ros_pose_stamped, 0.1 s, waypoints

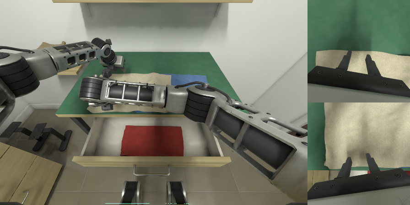R 449 183 843, 52 9 -85, 17 -98 0, 43. L 695 201 846, 53 -7 -85, -13 -99 0, 43. Base. Head 0 50. Camera 117 0 1236, 64 0 -77, 0 -100 0
right_pose: {position: {x: 0.4487, y: 0.1832, z: 0.8431}, orientation: {x: -0.958, y: -0.084, z: -0.272, w: 0.024}}
right_gripper: {position: 0.0428}
left_pose: {position: {x: 0.6951, y: 0.2006, z: 0.8465}, orientation: {x: 0.959, y: -0.065, z: 0.275, w: 0.020}}
left_gripper: {position: 0.0427}
base: {forward: 0.0000, left: 0.0000, turn_left: 0.000}
head: {pan: 0.002, tilt: 0.872}

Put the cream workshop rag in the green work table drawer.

right_pose: {position: {x: 0.4481, y: 0.1842, z: 0.8415}, orientation: {x: -0.959, y: -0.088, z: -0.269, w: 0.028}}
left_pose: {position: {x: 0.6953, y: 0.2009, z: 0.8422}, orientation: {x: 0.960, y: -0.065, z: 0.271, w: 0.018}}
base: {forward: 0.0004, left: 0.0000, turn_left: 0.001}
head: {pan: 0.002, tilt: 0.862}
